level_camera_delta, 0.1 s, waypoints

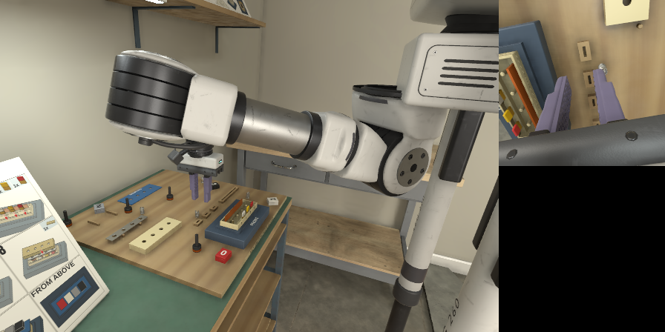R -113 355 690, 1 100 0, -94 1 34, 26. Base. Camera 450, 2 36 93, 100 -5 0

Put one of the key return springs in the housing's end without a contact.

R356501529500498501500 B500500500
